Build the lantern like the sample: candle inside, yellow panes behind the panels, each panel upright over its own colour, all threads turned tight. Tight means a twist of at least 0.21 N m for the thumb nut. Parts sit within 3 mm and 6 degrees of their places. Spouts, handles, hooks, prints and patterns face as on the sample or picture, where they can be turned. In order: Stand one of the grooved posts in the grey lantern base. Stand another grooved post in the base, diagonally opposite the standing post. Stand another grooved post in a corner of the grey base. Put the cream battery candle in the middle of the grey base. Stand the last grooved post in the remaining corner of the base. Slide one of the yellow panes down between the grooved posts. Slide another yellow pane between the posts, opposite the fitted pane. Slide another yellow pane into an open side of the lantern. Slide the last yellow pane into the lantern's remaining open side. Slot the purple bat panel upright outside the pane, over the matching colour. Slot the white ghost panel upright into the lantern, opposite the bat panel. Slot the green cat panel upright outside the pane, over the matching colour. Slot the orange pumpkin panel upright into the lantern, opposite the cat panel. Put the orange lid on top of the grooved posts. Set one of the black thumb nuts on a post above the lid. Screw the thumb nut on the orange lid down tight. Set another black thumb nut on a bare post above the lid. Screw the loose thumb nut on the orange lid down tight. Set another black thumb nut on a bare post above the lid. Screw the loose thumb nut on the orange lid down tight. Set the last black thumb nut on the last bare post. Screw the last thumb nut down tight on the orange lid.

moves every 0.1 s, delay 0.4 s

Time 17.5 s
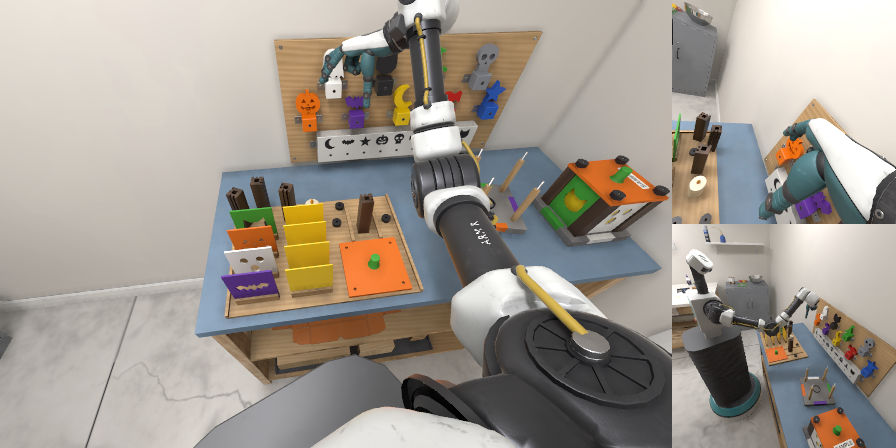C551 R502576409475597499415478547096t515488623i523606624m506606625r490540566l479539560e541576333 E471549

R451517484502487494500
R455515483502488494500
R458513482502488495500
R462511481502489495500
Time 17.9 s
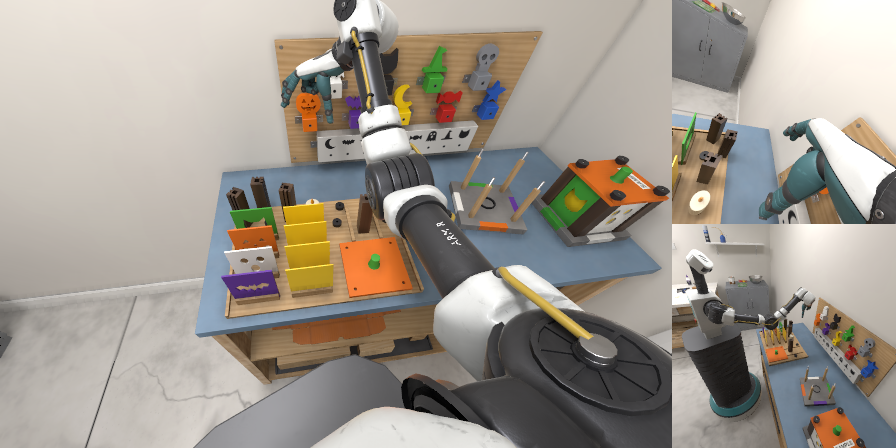C551 R480586406484599497406485530096t515488623i523606624m506606625r490540566l479539560e523576332 E471549

R466509481502490495500
R471507482502491496500
R475506484502492497500
R479504486502493497500
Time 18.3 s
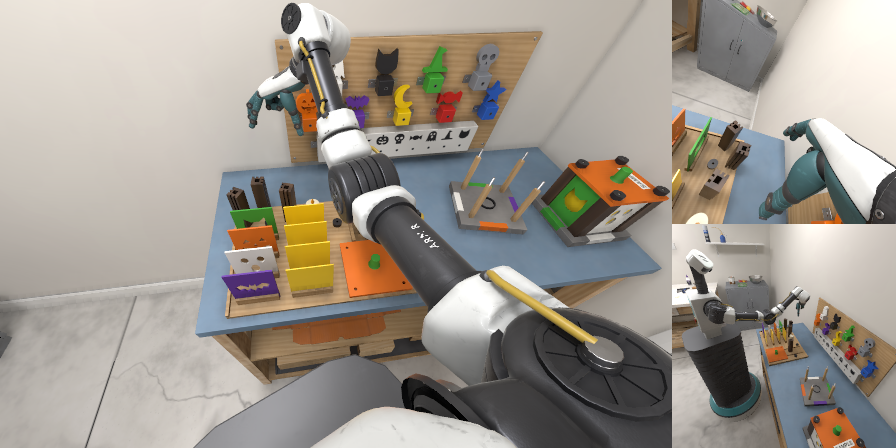C551 R463593399492600497401493513096t515488623i523606624m506606625r490540566l479539560e510574329 E471549

R483503488501494497500
R488501490501495498500
R492501493501497499500
hold
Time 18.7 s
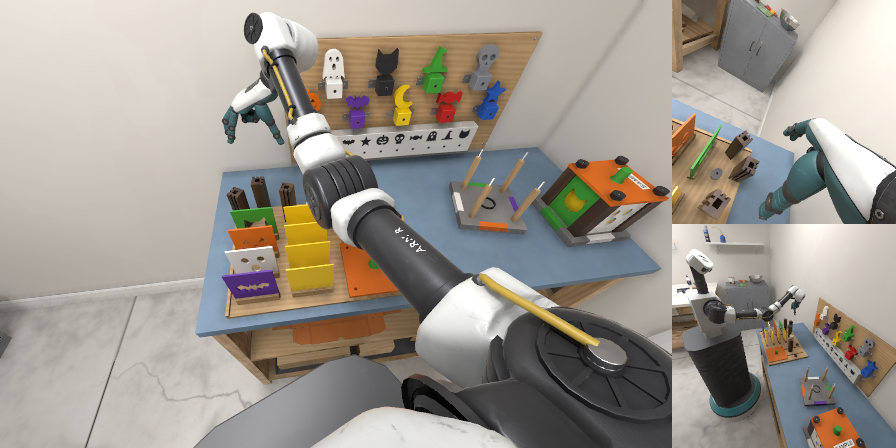C551 R452596393498600499400498501096t515488623i523606624m506606625r490540566l479539560e502573325 E471549

R499499498
R500498498
hold
hold
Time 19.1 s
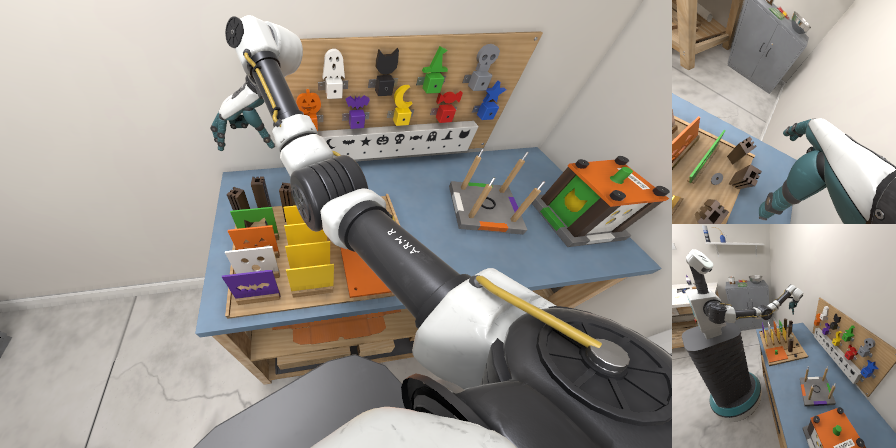C551 R449597391500600500400500496096t515488623i523606624m506606625r490540566l479539560e499572324 E471549

hold
hold
R499497497
hold
R500497497
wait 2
R500500498t500501500i500499500m500499500
